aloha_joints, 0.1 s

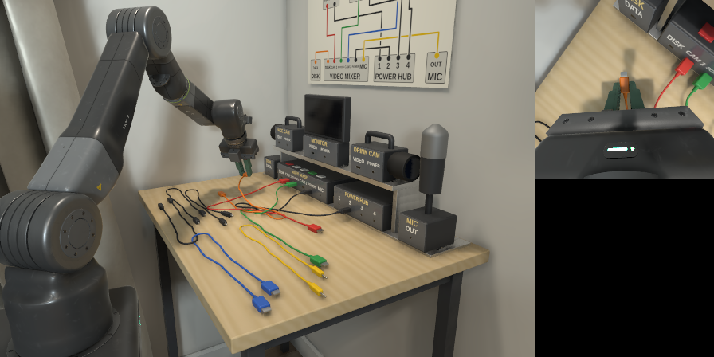R joints -56 52 63 -3 38 7, 525 553 58, 28 35 -89, 78 -63 -1, 16. Torso joints 369. Base. Camera 207 -629 375, 30 91 -27, 95 -32 -3
[-0.971, 0.911, 1.096, -0.051, 0.665, 0.117, 0.14, 0.369, 0.000, 0.000, 0.000]

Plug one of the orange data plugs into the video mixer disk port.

[-0.979, 0.948, 1.061, -0.251, 0.705, 0.536, 0.00, 0.369, 0.000, 0.000, 0.000]
